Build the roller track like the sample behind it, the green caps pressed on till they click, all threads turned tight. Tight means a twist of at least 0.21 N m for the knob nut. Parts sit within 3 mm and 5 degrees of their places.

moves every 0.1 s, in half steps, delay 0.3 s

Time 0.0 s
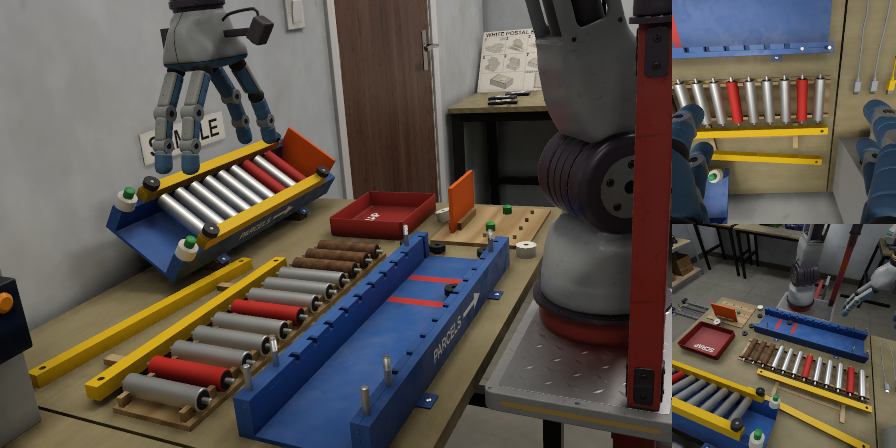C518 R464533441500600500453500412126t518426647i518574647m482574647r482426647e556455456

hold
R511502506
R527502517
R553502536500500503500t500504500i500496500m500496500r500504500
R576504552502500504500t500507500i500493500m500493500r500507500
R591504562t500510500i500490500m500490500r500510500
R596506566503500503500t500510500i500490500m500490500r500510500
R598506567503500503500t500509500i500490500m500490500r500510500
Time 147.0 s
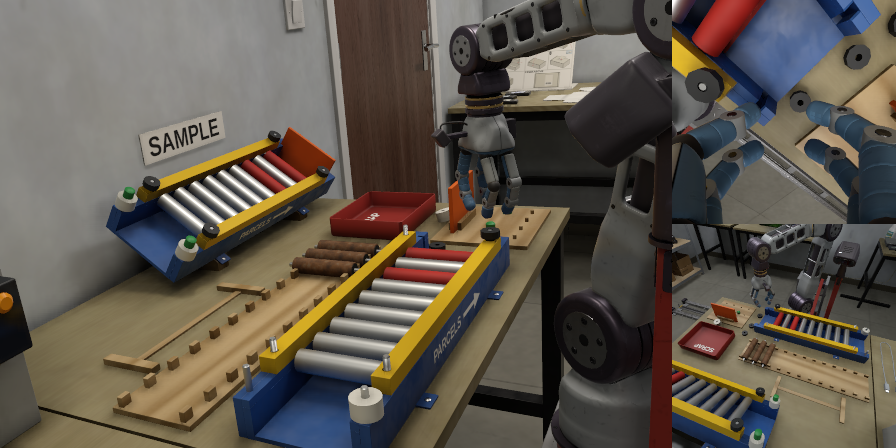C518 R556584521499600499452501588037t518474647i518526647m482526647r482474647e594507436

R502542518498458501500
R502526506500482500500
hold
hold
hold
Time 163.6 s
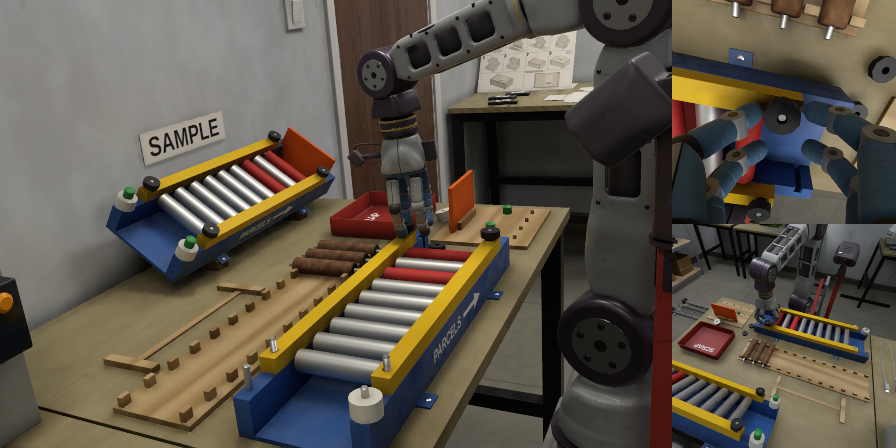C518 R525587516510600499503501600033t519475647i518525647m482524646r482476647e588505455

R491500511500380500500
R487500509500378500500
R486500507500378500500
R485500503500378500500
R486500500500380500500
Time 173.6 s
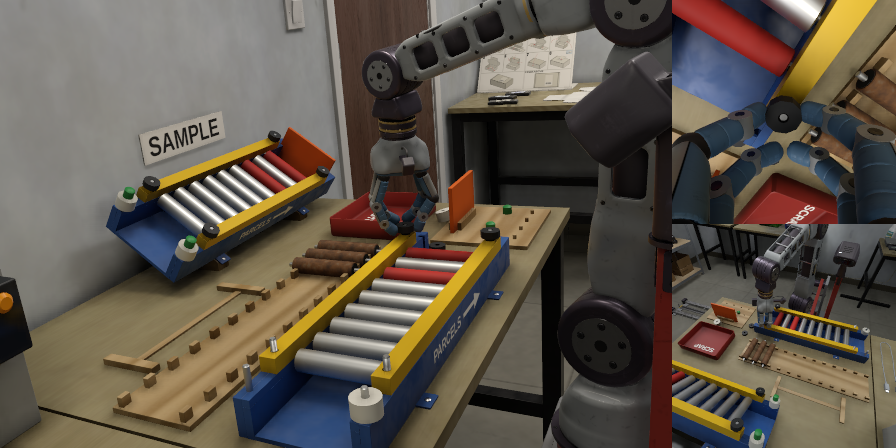C518 R521587520501600509401500511023t519480647i518520646m482510644r482491644e590505453

R510500491500622500500t500509497m500499500
R508500487500620500500t500509497i500490497m500501500r500499500
R505500487500620500500t500508497i500491497
R503500486500620500500m500502501r500498501
R500500486500622500500t500508498i500492498
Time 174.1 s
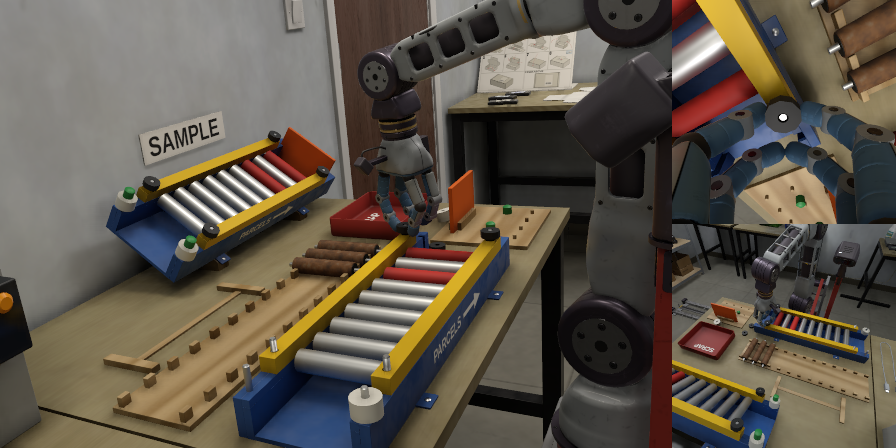C518 R524587517509600503461500592023t518480647i518519646m482508643r482493643e588505454

R495500486500622500500t500509497i500491497m500500501r500500501
R494500487500620500500i499490497m500499500r500501500
R489500488500620500500i499491497
R489500491500620500500t500508498i499492498m500501500r500499500
R487500495500622500500t500507498i499493498m500502500r500498500
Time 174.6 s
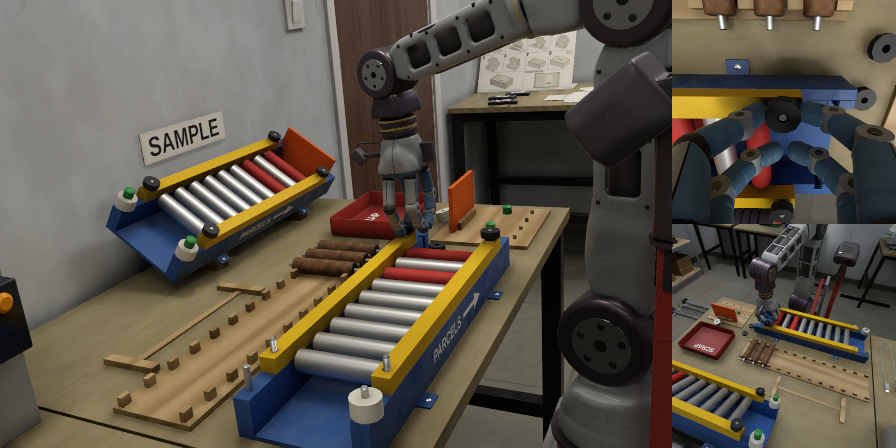C518 R524587513508600494561500579023t518480647i518519646m482509644r482491644e587505455

R487500495500620500500t500506498i499494498m500503501r500497501
R487500499500608500500i499494498m500503501r500497501
R488500501500594500500i499494498
R491500501500572500500t501507498i499493498m500500499r500501500
R496500501500546500500t500506498i499494498m500499499
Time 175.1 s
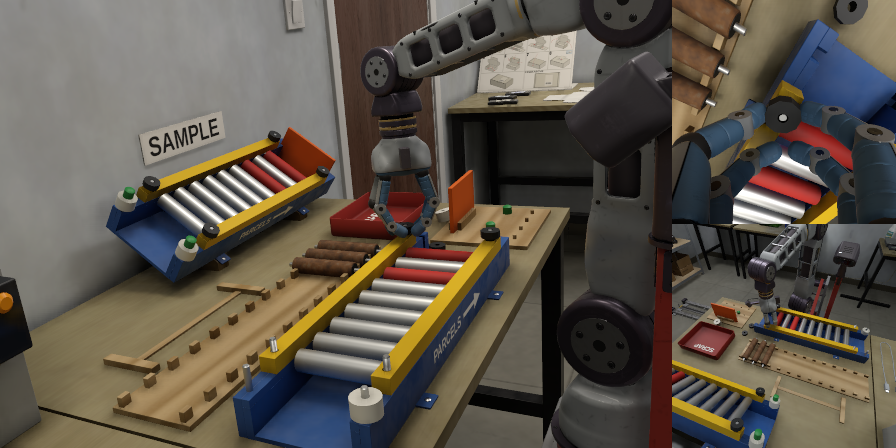C518 R520587512499600490599500489023t518480647i518520646m482511644r482489644e588505454

R500500500500510500500t500502500i500498500m500499500r500501500
R504500499500478500500t499500500i500501500m500501501r500499500
R506500498500448500500t500499500r500498500
R509500499500426500500i500501499m500502500r500498500
R512500499500406500500t500499500i500501500m500502500r500497500
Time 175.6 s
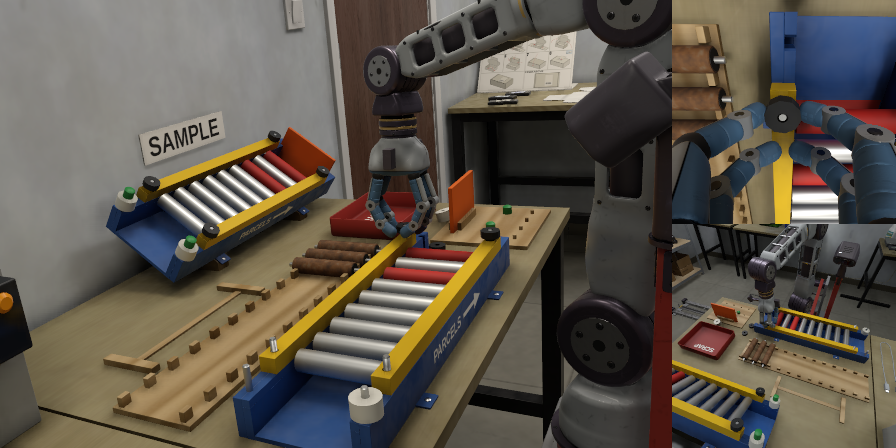C518 R519587512497600491592500462025t518479647i518520647m482512644r482490644e589505454

R516500502500392500500t500497499i500503500m500504500r500496500
R515500504500386500500t500496499i500505500m500508501r500492501
R513500508500386500500i500503500m500509501r500491501
R511500509500386500500t500499500i500501500m500508502r500492502
R508500512500386500500t500501500
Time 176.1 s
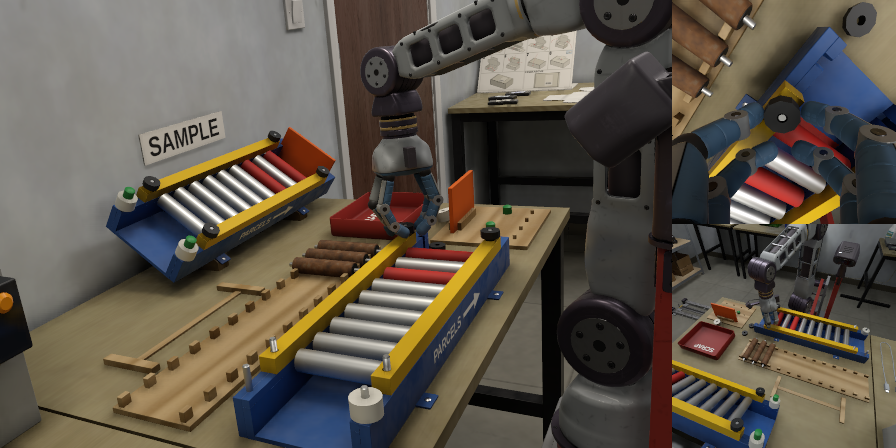C518 R523587512504600491591500542032t518475647i518524646m482516645r482484644e588505454

R506500513500386500500r500497501
R503500515500384500500
R500500514500384500500m500501500
R498500516500386500500
R496500515500386500500r500499500
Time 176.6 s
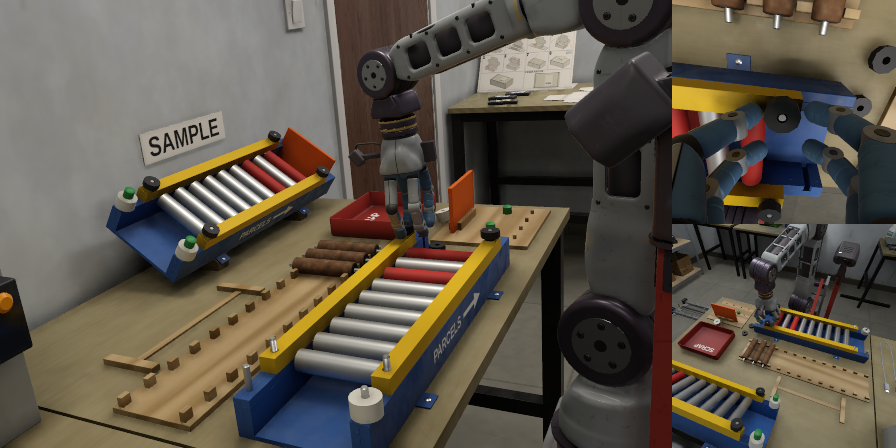C518 R525587515510600498513500599034t518475646i518525646m482524647r482476646e588505455

R492500513500386500500
R490500509500386500500
R488500508500386500500
R486500505500384500500
R485500503500384500500
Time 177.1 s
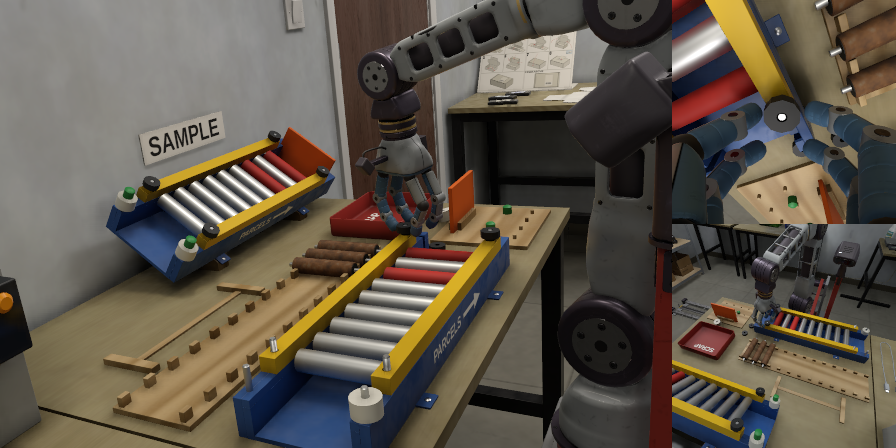C518 R523587519507600507423501564034t518475646i518525646m482524647r482476646e589505454

R484500501500384500500
R484500498500386500500
R487500495500386500500
R489500491500386500500
R491500490500384500500
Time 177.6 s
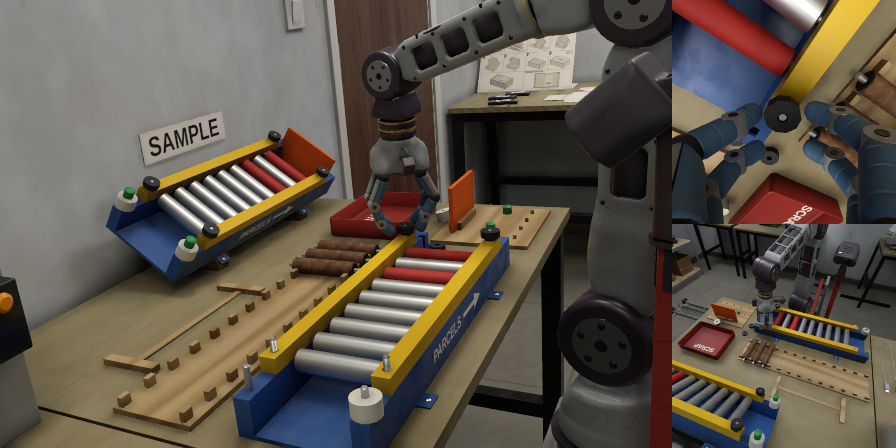C518 R519587520498600509405501469034t518475646i518525646m482525647r482475646e590505453

R491500487500384500500
R495500486500386500500
R497500485500388500500
R501500487500396500500
R501500487500410500500t500501500i500499500m500498500r500501500
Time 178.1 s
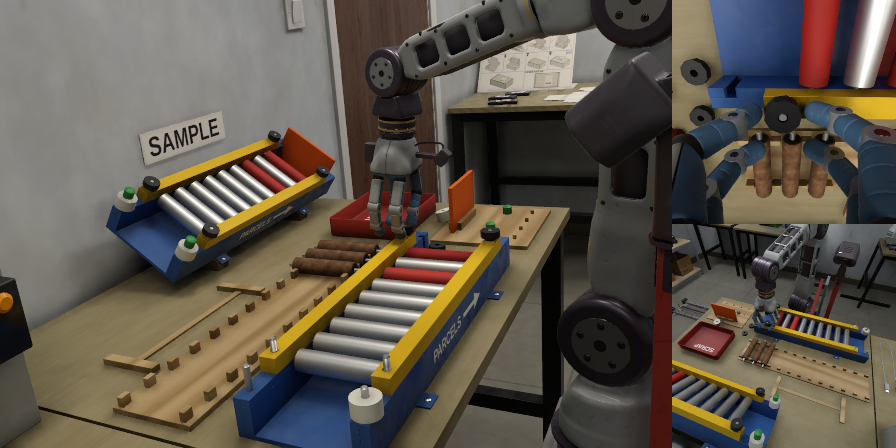C518 R517587517491600502475500403034t518475646i518525646m482525647r482475646e590505452

R503500491500432500500t500505500i500496500m500495500r500504500
R501500494500454500500i500496500
R502500499500476500500t500505500i500496500m500495500r500504500
Rt500499500i500496500r500504500
Rt500507498i500490497m500490497r500509497
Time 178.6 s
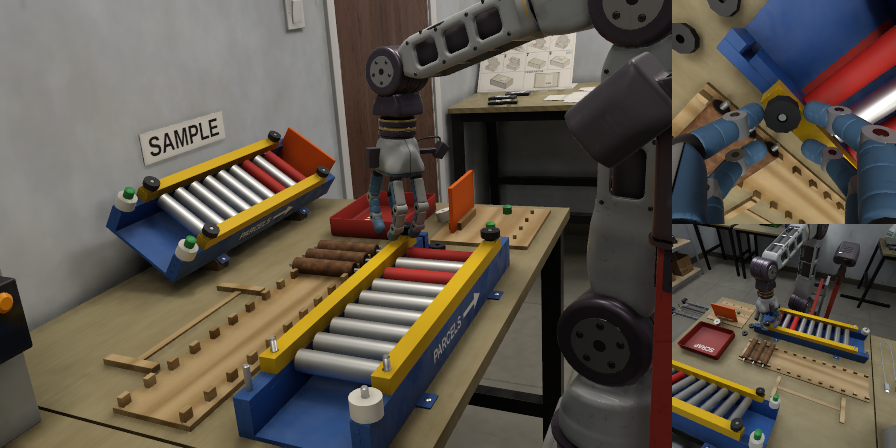C518 R517587514492600496544500410028t518478647i518522646m482521647r482478646e590505453

Rt500516493i500477491m500478490r500522491
R500500500500502500500t500525489i500467483m500469483r500531484
R498498501500516500500t500526487i500464480m500473483r500527484
R498498504500534500500t500528486i500462478m500477486r500523486
R497498507500556500500i500462479
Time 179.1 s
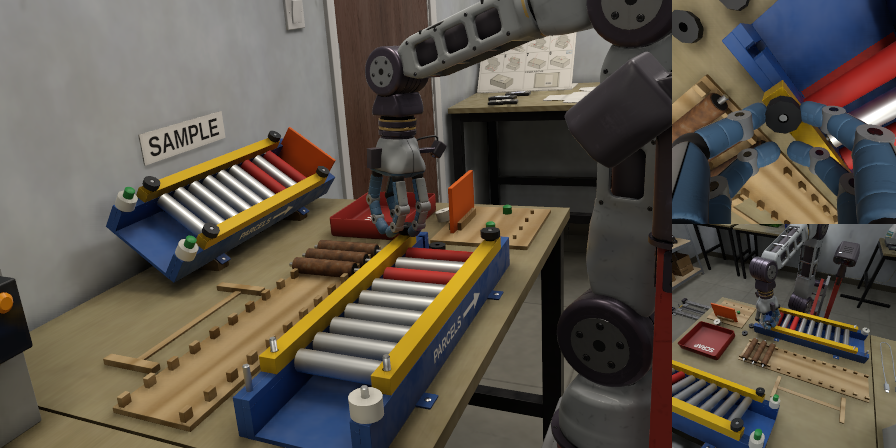C518 R517587514492600496547500412022t518481646i518519646m482505641r482494641e589505453

R498498508500578500500
R499498513500598500500
R502498513500612500500
R505498514500620500500
R507498514500622500500
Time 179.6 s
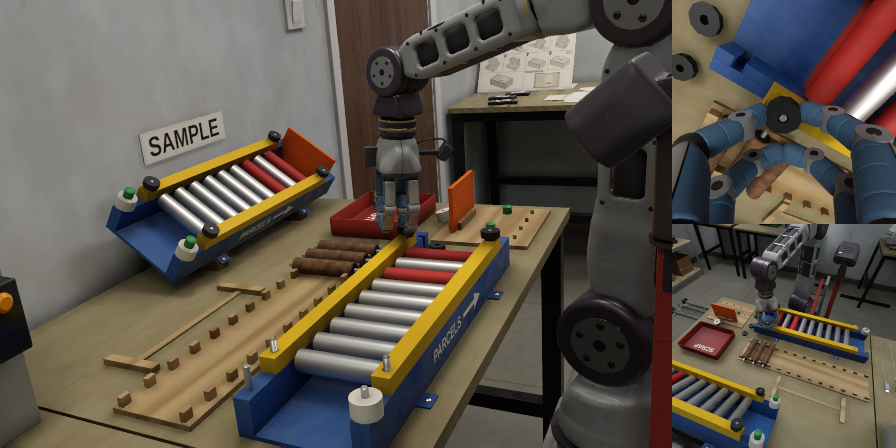C518 R516587516491600501494500400021t518481646i518519646m482504641r482494641e590505452

R511498512500622500500
R511498509499622498500
R514498507499622498500
R515498504500622500500
R514498500500620500500
